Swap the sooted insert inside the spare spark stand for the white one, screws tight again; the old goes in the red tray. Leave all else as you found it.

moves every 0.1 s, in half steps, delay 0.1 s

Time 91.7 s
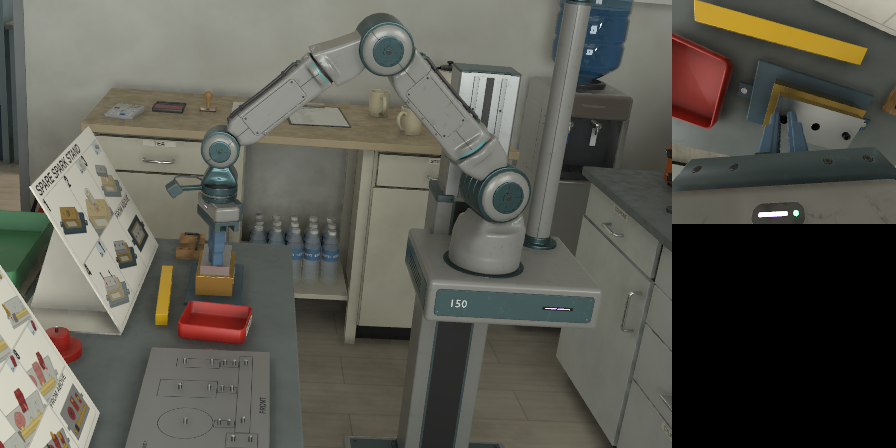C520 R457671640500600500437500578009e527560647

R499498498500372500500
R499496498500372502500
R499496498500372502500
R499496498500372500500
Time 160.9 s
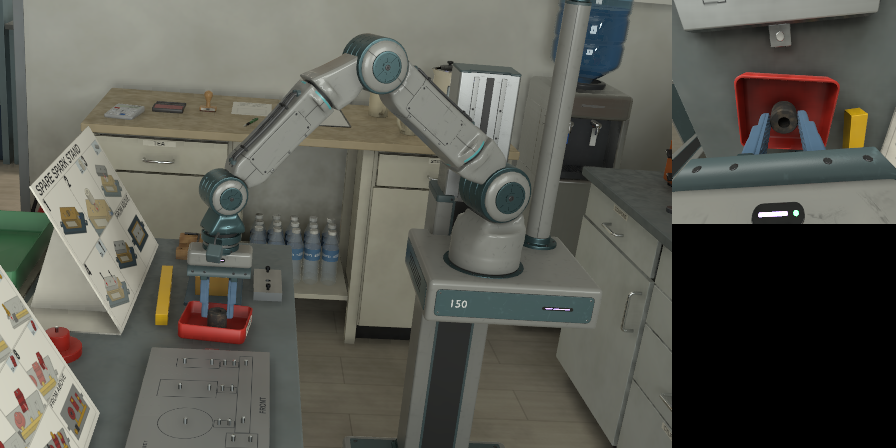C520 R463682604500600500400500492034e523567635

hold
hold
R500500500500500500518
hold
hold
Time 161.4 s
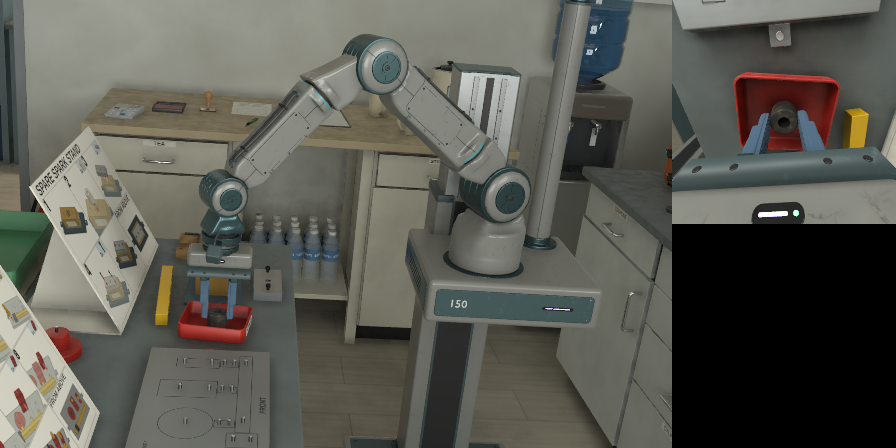C520 R463682604500600500400500492036e523567635

hold
R500490500
R500470500
R500440500
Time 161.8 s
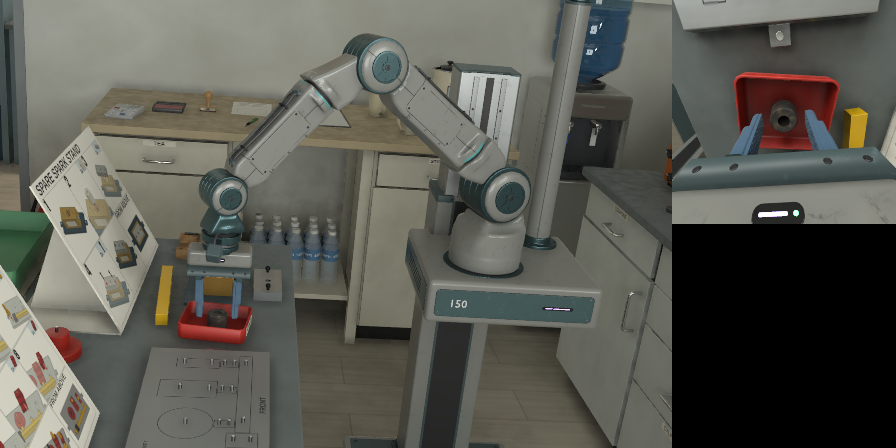C520 R463681604500600500400500492052e523567635

R502412499498500501500
R504390501491502502500
R508378508485502500500
R514376520481504501500
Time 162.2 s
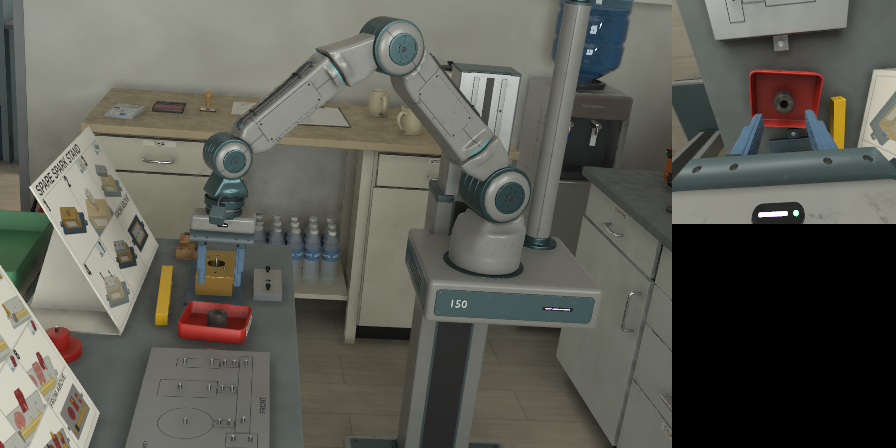C520 R463663604499600496400499493052e530559639

R524378529477504500500
R532380537473504501500
R536384544469506500500
R539388549467506500500
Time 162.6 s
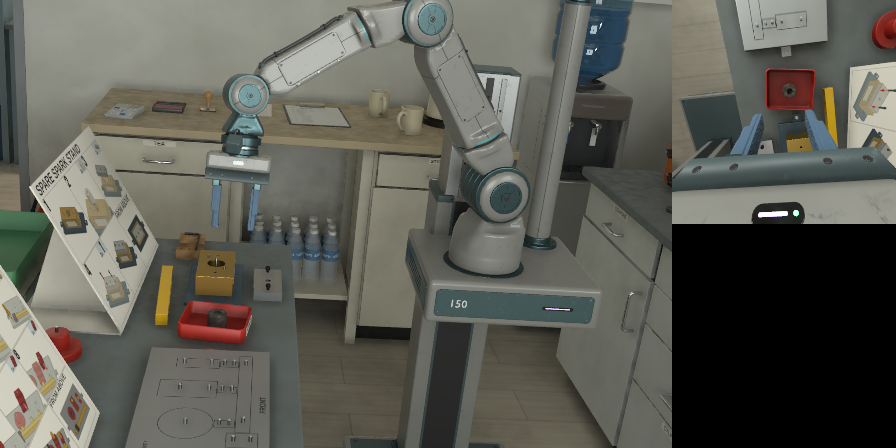C520 R469635611497597476400496497052e547544654

R543390552465506499500
R544392553463506501500
R544392554461506500500
R544392554461504498500
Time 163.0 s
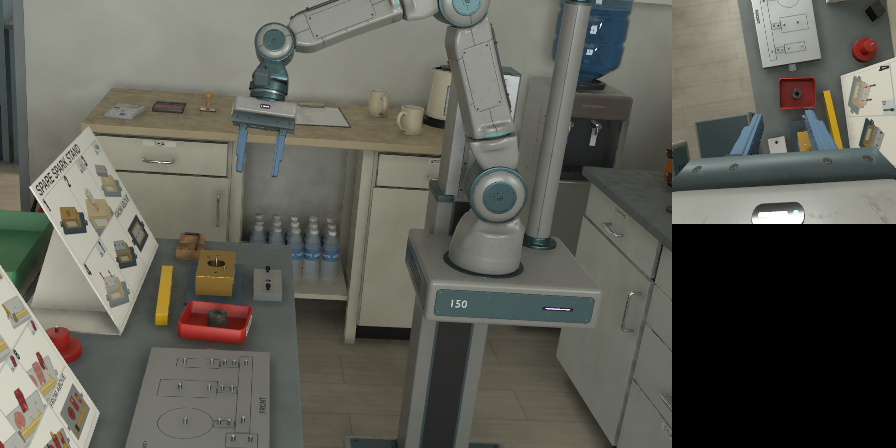C520 R477616620495590456400495502052e560538661

R544390556463504499500
R544390556465504499500
R544390556466504497500
R544392556468504496500
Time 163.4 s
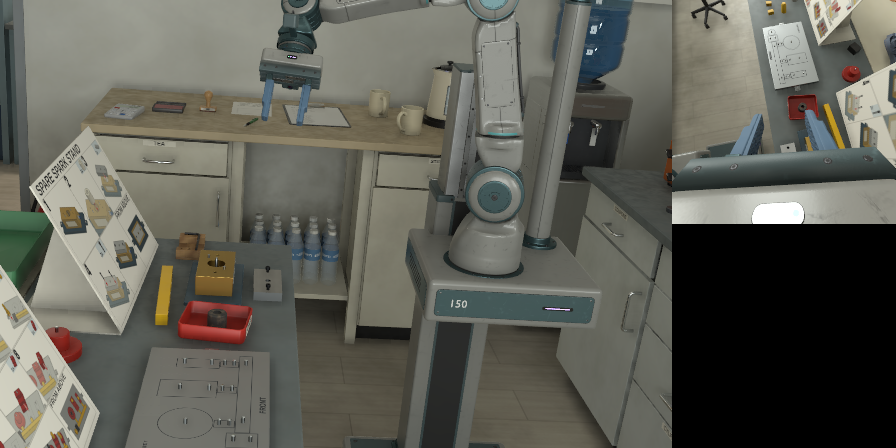C520 R487590633493574433400497507052e578534664

R542394556472502497500
R541402552476502498500
R532422543480502499500
R521446530486500499500
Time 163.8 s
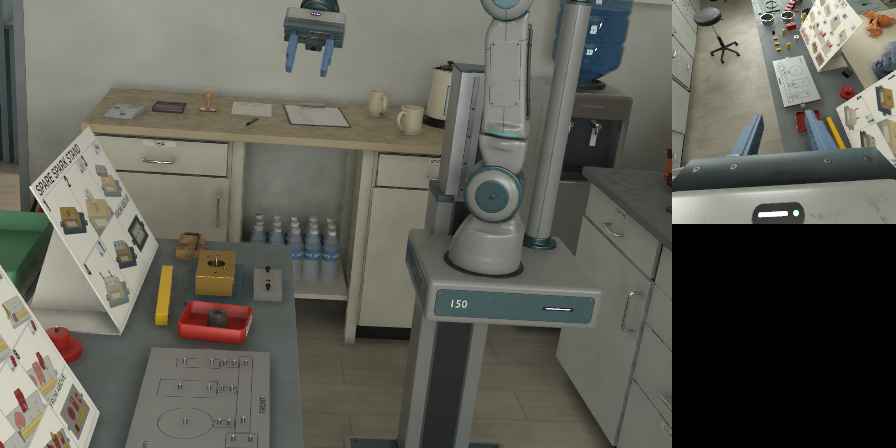C520 R494572642492562422400499509052e583533664

R511472515
hold
hold
hold
B501500500
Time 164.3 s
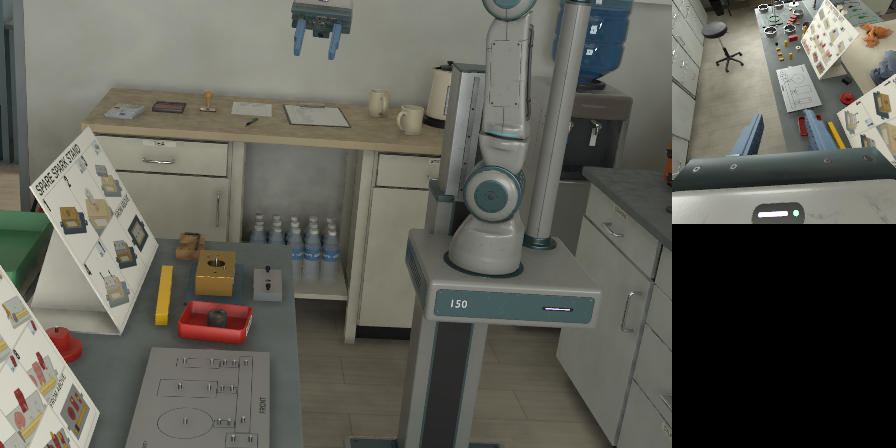C520 R497567645492559419400499509052e585533665

B504500500
B510500500
B518500500
B525500501
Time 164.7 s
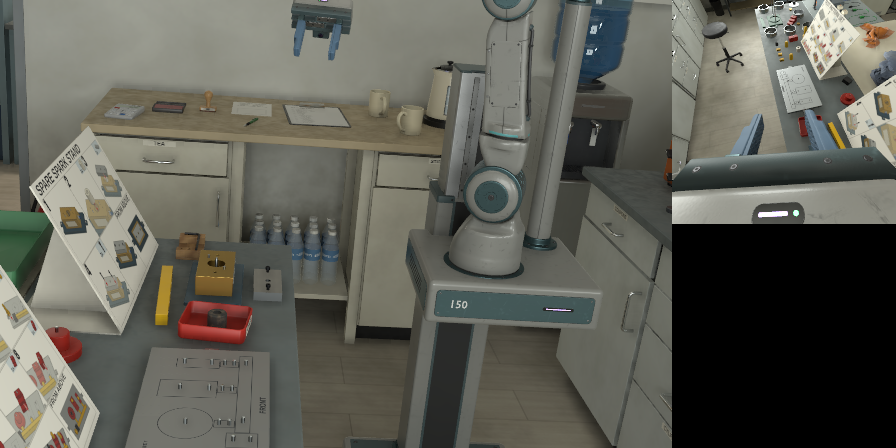C520 R497567643492558419400500509052e585533661

B531500501
B537500501
B543500501
B548500501
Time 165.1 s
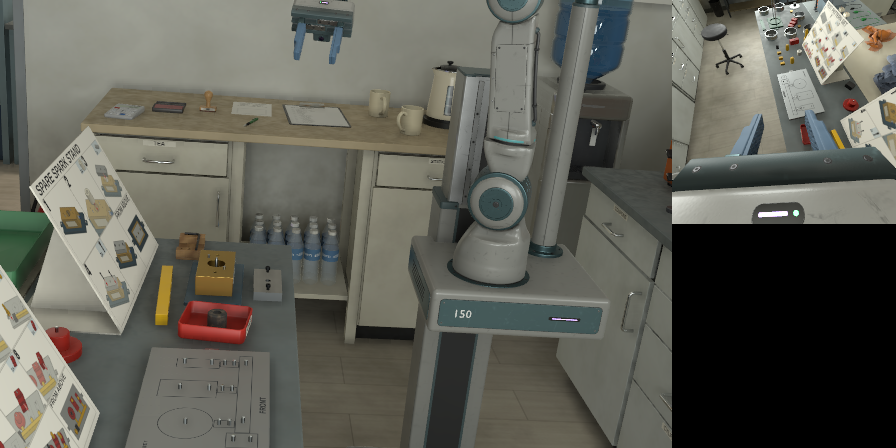C520 R497567630492558419400500510052e585533647

B553500501
B558500500
B563500500
B567500500
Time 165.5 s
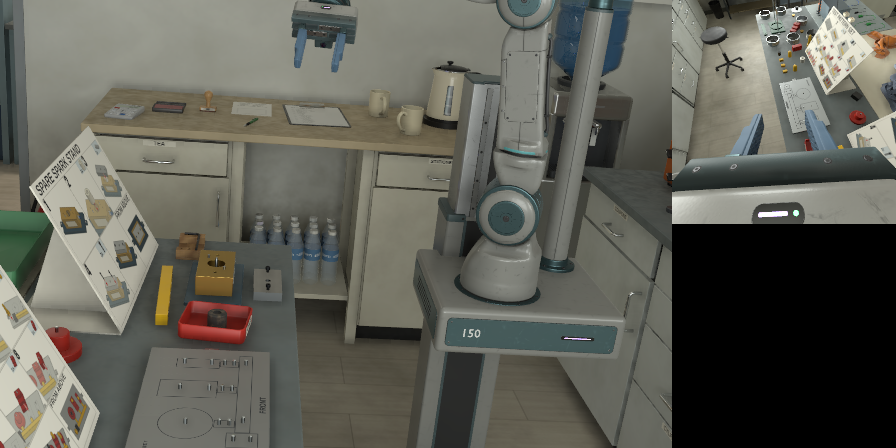C520 R498567607492558419400500509052e587533624

B570500500
B573500499
B575500499
B577500499
